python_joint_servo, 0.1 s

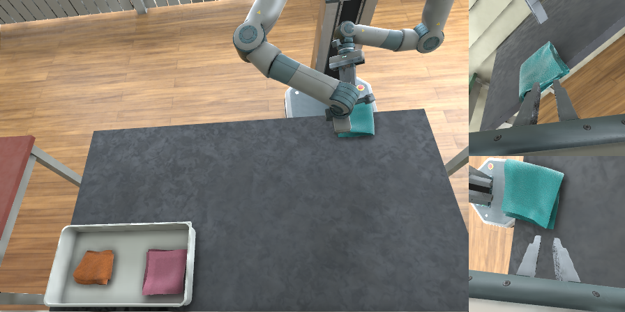R joints 68 34 -81 90 -94 87 -37, 581 -166 87, -21 13 -97, 98 3 -21, 25. L joints 15 7 -90 112 -50 -100 -134, 400 -78 36, 90 0 -44, -23 -84 -48, 26. Torso joints 796. Base. Camera 1169 -432 1056, -45 -10 -89, 1 99 -12
right.servo_j([1.180, 0.601, -1.420, 1.575, -1.644, 1.516, -0.646])
right.gripper.move(0.025)
left.servo_j([0.261, 0.114, -1.576, 1.947, -0.879, -1.747, -2.336])
left.gripper.move(0.026)
torso.move(0.796)
base.move(0.000, 0.000, 0.000)

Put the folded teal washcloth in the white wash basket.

right.servo_j([1.123, 0.768, -1.385, 1.826, -1.776, 1.341, -0.635])
left.servo_j([0.185, 0.158, -1.489, 2.004, -0.894, -1.672, -2.049])
